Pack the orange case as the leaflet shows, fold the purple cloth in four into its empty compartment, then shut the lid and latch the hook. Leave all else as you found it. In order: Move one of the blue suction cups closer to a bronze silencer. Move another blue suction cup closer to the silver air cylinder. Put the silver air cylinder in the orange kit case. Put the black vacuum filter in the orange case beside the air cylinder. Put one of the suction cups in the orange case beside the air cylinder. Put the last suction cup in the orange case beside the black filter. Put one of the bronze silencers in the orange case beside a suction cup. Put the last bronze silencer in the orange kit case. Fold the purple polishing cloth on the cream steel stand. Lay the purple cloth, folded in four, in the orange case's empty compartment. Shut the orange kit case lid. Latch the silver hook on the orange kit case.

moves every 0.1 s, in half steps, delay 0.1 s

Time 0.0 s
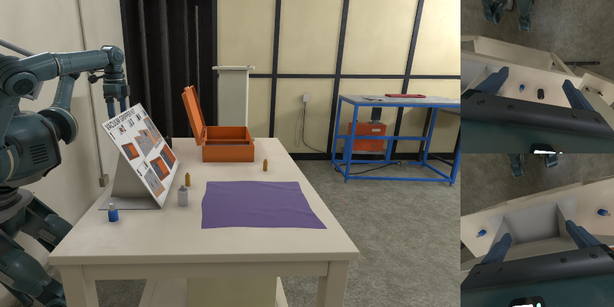C517 R401547509500600501497499600110e357507450 L369545590499600500497500600110e305510623

hold
R500496500 L500496500
R500486500e500486500 L500486500e500486500
R500472500e500472500 L500472500e500472500
R500460500e500460500 L500460500e500460500
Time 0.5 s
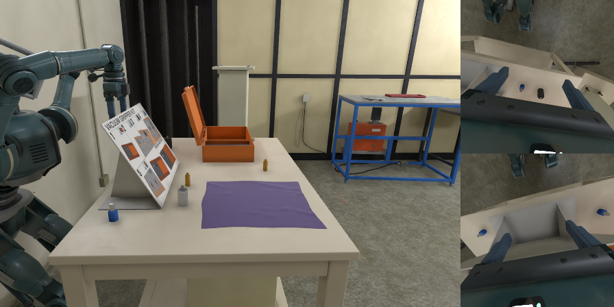C517 R401544509500600501497499600110e357504450 L369542590499600500497500600110e305507623

R500452500e500458502 L500452500e500456498
R500448500e500456502 L500448500e500454496
R500452500e500456502 L500454500e500456498
R500458500e500456500 L500458500e500458500
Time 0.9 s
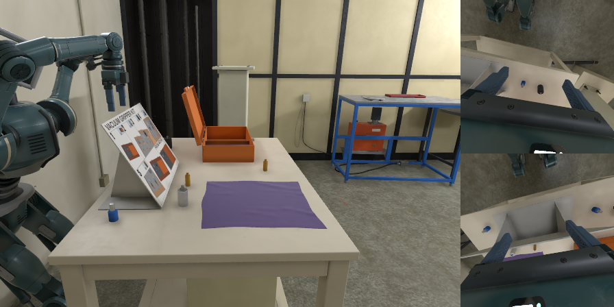C517 R401534509500600501497499600110e357495450 L369531590499600500497500600110e305498622

R500460500e500458500 L500460500e500458502
R500458500e500458500 L500458500e500458500
R500458500e500458500 L500458500e500458500
R500460500e500458500 L500458500e500458500
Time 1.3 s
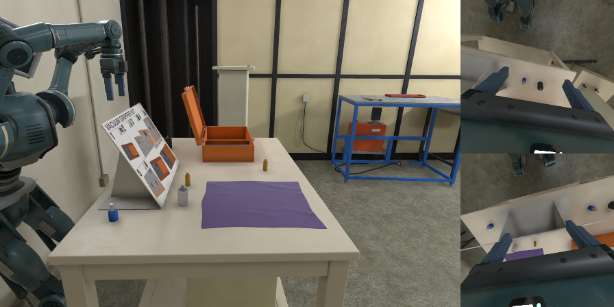C517 R401525509500600501497499600110e357486450 L369522590499600500497500600110e305489622

R500458500e500458500 L500458500e500458500
R500458500e500458500 L500458500e500458500
R500458500e500458500 L500458500e500458500
R500458500e500458500 L500460500e500458500
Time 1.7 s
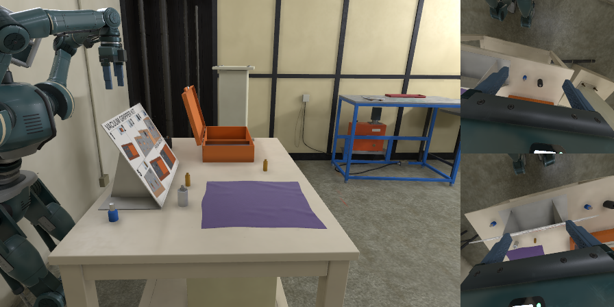C517 R401516509500600501497499600110e357477450 L369513590499600500497500600110e305480622

R500464500e500458498 L500464500e500460502
R500476500e502462496 L500474500e499464506
R500490500
hold
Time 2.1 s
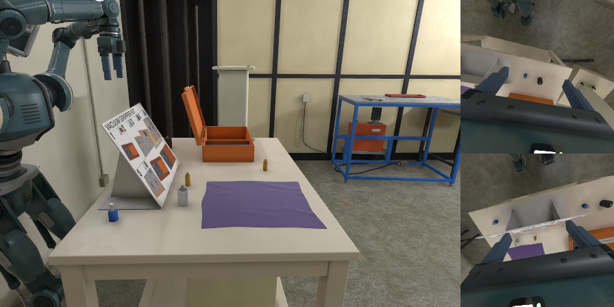C517 R401511509501600501497499600110e357470450 L369508590499600500497500600110e305473623

hold
hold
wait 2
R500498500
L499498506500498498500
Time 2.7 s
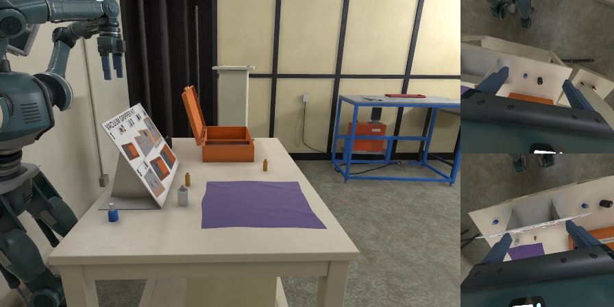C517 R401511509500600501497499600110e357470450 L369508590499600500497500600110e305473623

L499498512498496498500
L496500518496494496500
L495500524495492495500e479512510
L493500529495488493500e473512509
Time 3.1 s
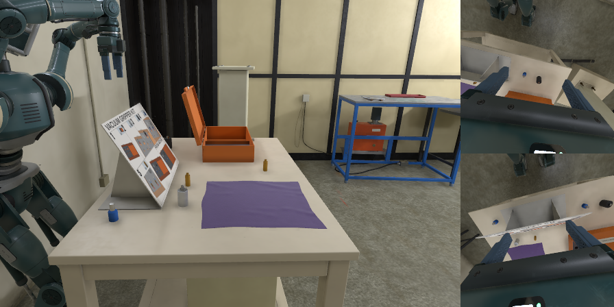C517 R401511509500600501497499600110e357470450 L369508594502600497493503600110e302475625

L492500533495486493500e472518515
L492504537493486493500e471524521
L491508541491486491500e467530522
L489510543489484491500e465536524
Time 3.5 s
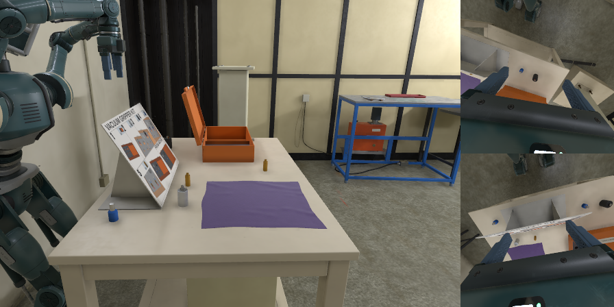C517 R401511509500600501497499600110e357470450 L367509600507600493485508598110e298479628

L489512545489484491500e467542526
L489516545487484490500e469546527
L491522543485484490500e471552527
L493528541483486490500e475556527
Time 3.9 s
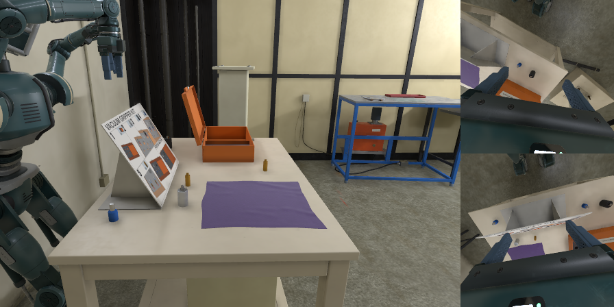C517 R401511509500600501497499600110e357470450 L365512611517597484473520594110e289490635

L498532538483488492500e481558528
L500536530483490492500e487562529
L505540525483490492500e493566527
L512542518483494494500e503570529
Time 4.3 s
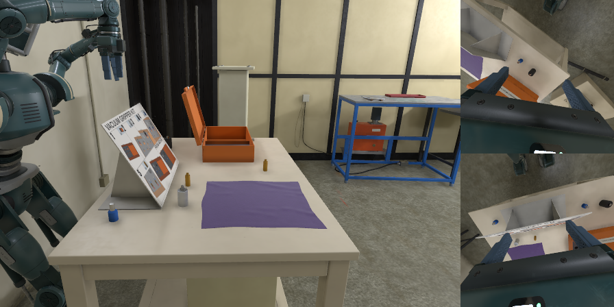C517 R401511509500600501497499600110e357470450 L365520617525593473467534588110e286504641

L519542508485496494500e513570528
L524542499485498494500e519566524
L529540489487502494500e528560521
L534536482489506495500e536558520
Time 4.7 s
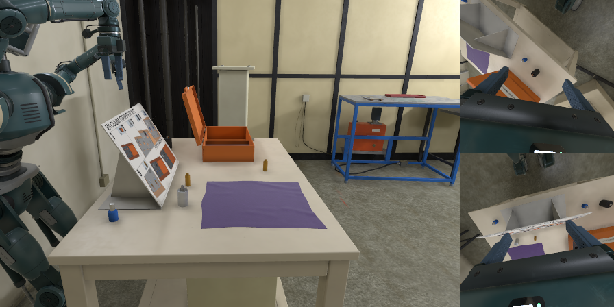C517 R401511509500600501497499600110e357470450 L369528618528589463468545583110e288515645

L540534472491508495500e546550518
L543528463492510497500e555540515
L541524457496510498500e557532513
L542518453500512496500e559524511
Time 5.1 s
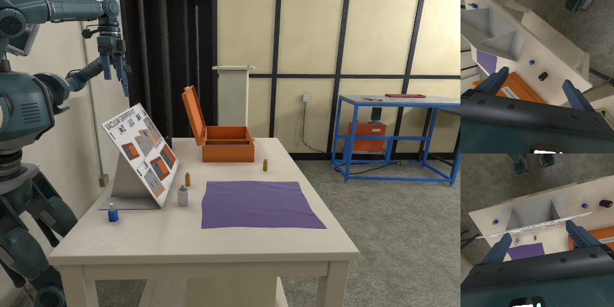C517 R401511509500600501497499600110e357470450 L378535610528585456475551582110e300527649

L542512449503512494500e560514505
L541508446507514495500e562506501
L537504446511512495500e565500498
Re500498498 L532498447513512493500e557486497
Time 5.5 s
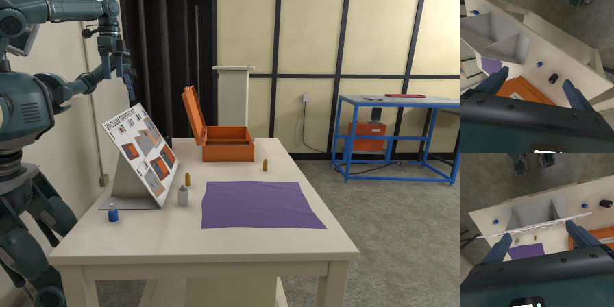C517 R401510509500600501497499600110e357470450 L386537600527586456484549586110e310529650

L530496449515512494500e551476492
L530492451517512492500e550464490
L528492453521510492500e548456488
L521492462521506492500e536458488
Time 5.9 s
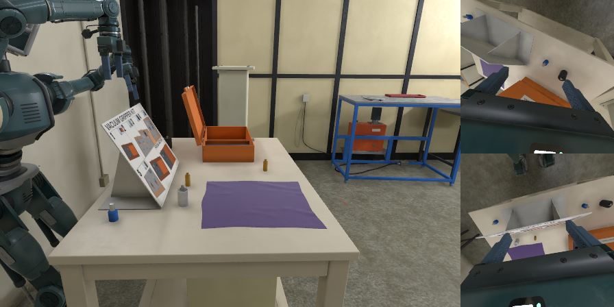C517 R401511509500600501497499600110e357470450 L393536589528590466494537593110e324522648

L516492470519504492500e530458485
L515490476519504492500e524456485
L515490480521504492500e520454484
L512490485521502492500e514456486
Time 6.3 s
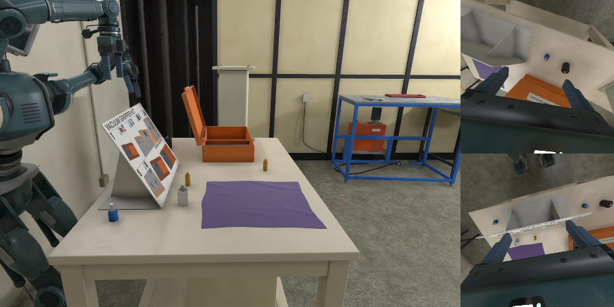C517 R401511509500600501497499600110e357470450 L396534583532592478499523597110e330513645

L509490491519500492500e508458485
L509490495517498492500e504462486
L508490497517498492500e502464486
L506490499515498494500e499468488
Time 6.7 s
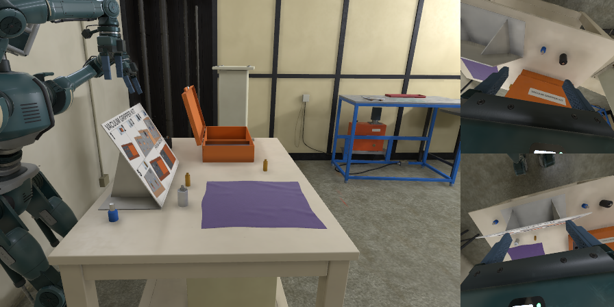C517 R401511509500600501497499600110e357470450 L397532582537592490499511599110e331507642

L504490500513498495500e497472490
L504492502511498495500e497476492
L504494502509498495500e497482494
L504494502506498497500
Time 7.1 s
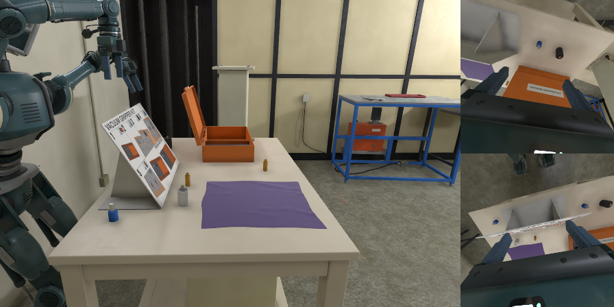C517 R401511509500600501497499600110e357470450 L399530582541591499498502600110e330499640

hold
L500498500502500498500
hold
hold
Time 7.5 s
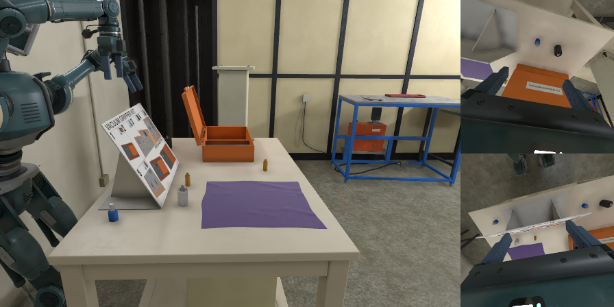C517 R401511509500600501497499600110e357470450 L399530582542591501497500600110e330499639

hold
L504510500500502500496
L508524501500502500485
L516548500500504502500e504512504
L524568501500508500481e507520507
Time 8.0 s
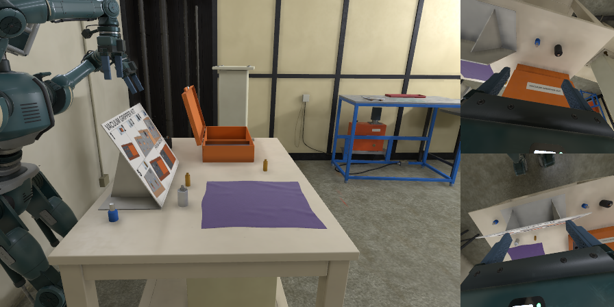C517 R401511509500600501497499600110e357470450 L400533582542591501499500600096e331500640

L528584501500510500500e511528509
L530594502500510500481e515530508
L532598500500512500500e518528504
L532596500500512500480e520528504
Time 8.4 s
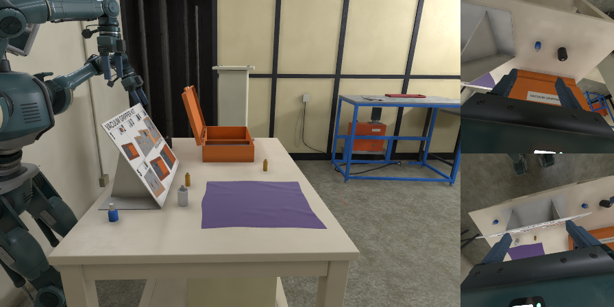C517 R401511509500600501497499600110e357470450 L406552582542591498506500600068e334506641

L530596500498510500500e524526499
L530596500500510500483e526526499
L528588499500510500500e528536499
L526576499500510500494e526538499
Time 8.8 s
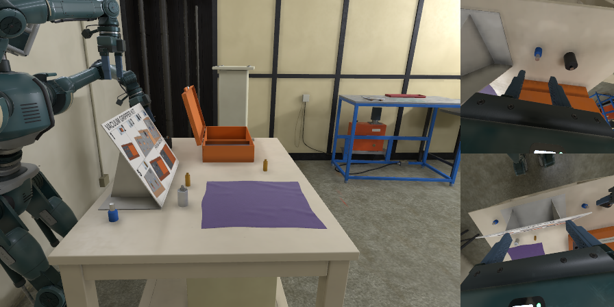C517 R401511509500600501497499600110e357470450 L412572582541591494514500599041e340512640

L518556500e516524500
L510534501500504498500e510512497
L504514500e504504498
L502504500
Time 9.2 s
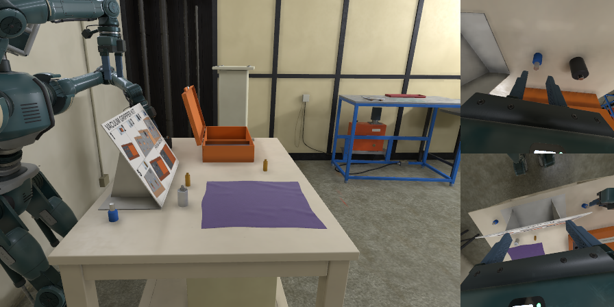C517 R401511509500600501497499600110e357470450 L416582582541591492518500598038e343516640

hold
hold
L502506498
L506516497
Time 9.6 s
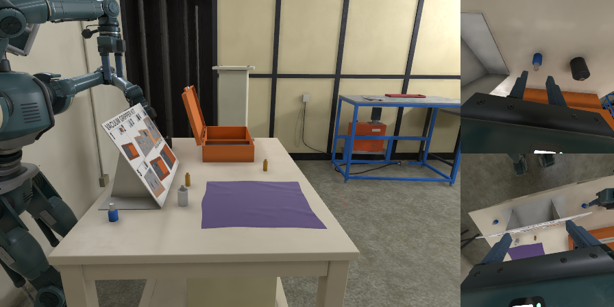C517 R401511509500600501497499600110e357470450 L416583582542591492518500598038e343516640

L511532495
L515544494
L517544494
L517540496
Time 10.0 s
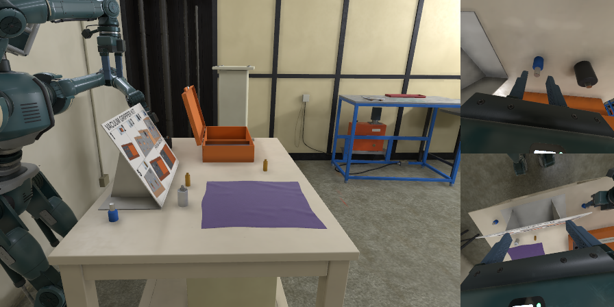C517 R401511509500600501497499600110e357470450 L418590581541591492518500598038e346517639

L512530497
L508522499
hold
L502504500
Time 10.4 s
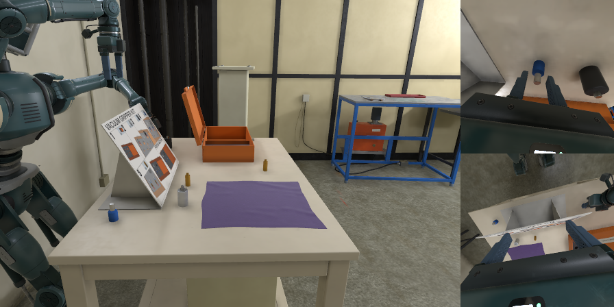C517 R401511509500600501497499600110e357470450 L421596580541591492518500598038e350519637

hold
L500500500500500500462
hold
hold
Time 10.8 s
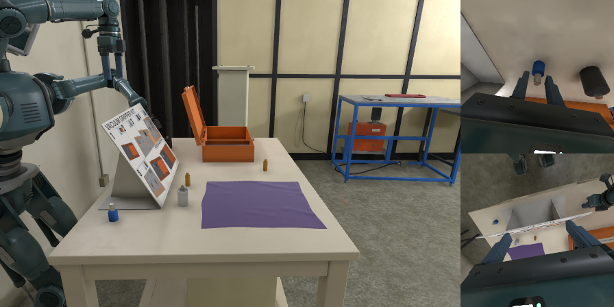C517 R401511509500600501497499600110e357470450 L421596580542591492518500598023e350520637

hold
hold
hold
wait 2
L500488500
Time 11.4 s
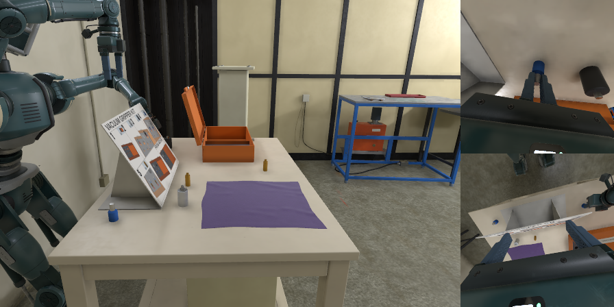C517 R401511509500600501497499600110e357470450 L421596580542591492518500598012e350520637

L500474500
L500452498
L502434498
L504414498
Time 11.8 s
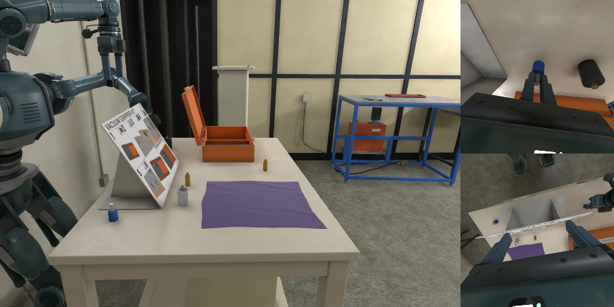C517 R401511509500600501497499600110e357470450 L421589580542591492518500598012e349518637

L504404498
L504398498
L504398498
L502398496e493464491
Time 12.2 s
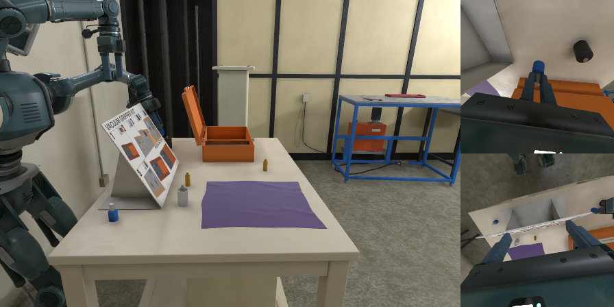C517 R401511509500600501497499600110e357470450 L422569580542591492518500598012e346512637

L504398496e495460487
L504400496e498462486
L504400496e500464484
L504400498e502464482
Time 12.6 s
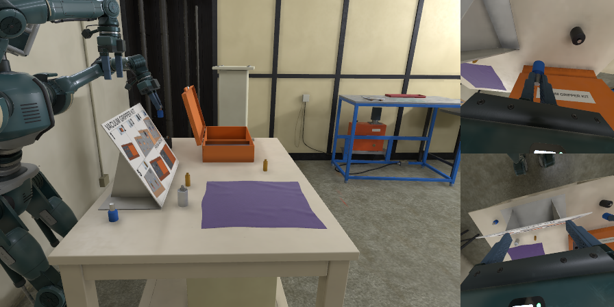C517 R401511509500600501497499600110e357470450 L423547579541591492518500598012e345505635

L504400498e504464480
L504408496e505466478
L502420496e505470478
L502442498e504478484
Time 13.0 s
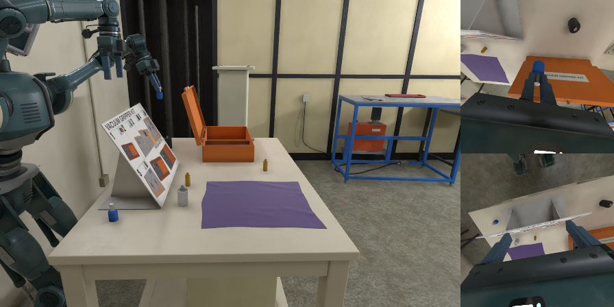C517 R401511509500600501497499600110e357470450 L423527579542591492518500598012e345497631

L502464500500500500500e501486490
L502486500
L500496500
L500500500
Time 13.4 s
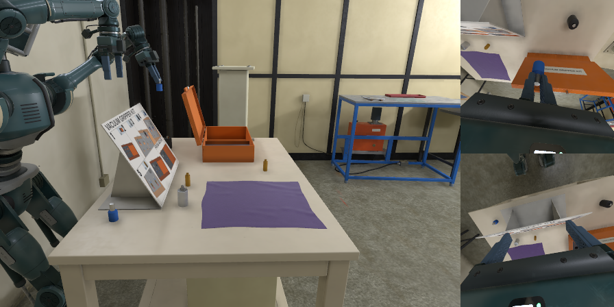C517 R401511509500600501497499600110e357470450 L424520579541591492518500598012e346494629

hold
hold
B501498499
B502493497
B504488495
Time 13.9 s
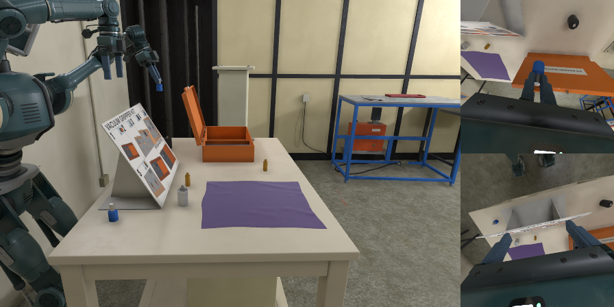C517 R401511508500600501498499600110e357470449 L424520578541591492518500598012e347494627

B506483493
B507478491
B508474490
B509471488
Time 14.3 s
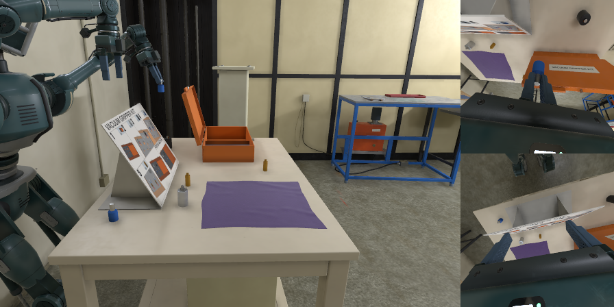C517 R404511497500600501500499600110e359470439 L429520566541591491521500598012e352494618

B510468487
B511465485
B512463485
B512462484
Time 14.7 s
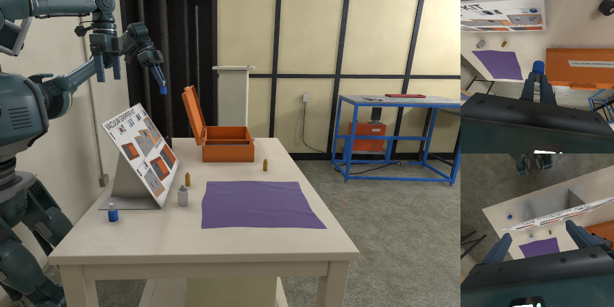C517 R408511480500600501504499600110e360470426 L435520548541591490524500597012e359494605

B512462484
B512462484
B512463485
B511464485
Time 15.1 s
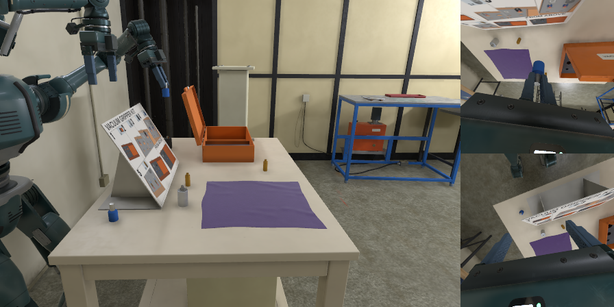C517 R411511459500600501508499600110e361470407 L442520526540591488529500596012e369494586

B510466486
B510469487
B509473489
B508477490
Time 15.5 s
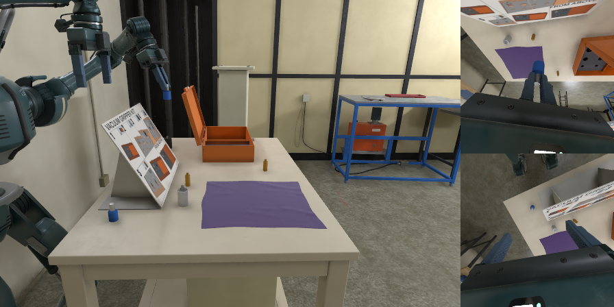C517 R414511439501600501513499599110e361470387 L447520504540591486533500594012e378494565

B506481492
B505485494
B503490496
B501495498
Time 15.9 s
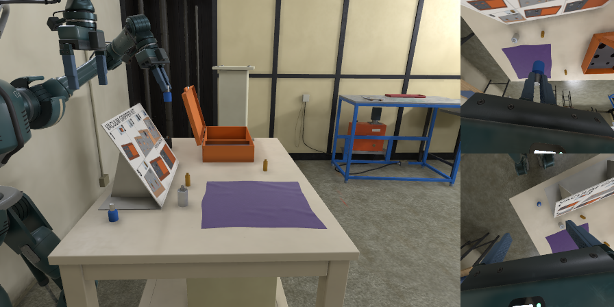C517 R415511430501600501515499599110e361470380 L449520495540591486535500594012e381494558

hold
hold
hold
hold
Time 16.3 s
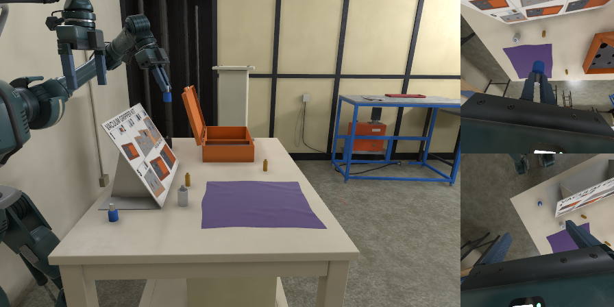C517 R415511430501600501515499599110e361470379 L449520494540591485535500594012e381494557

hold
hold
R500514500500494498497 L504510504500496500500
R500530498503488494488 L509524507500490500500
R500554498503480492500 L520546515500480500500
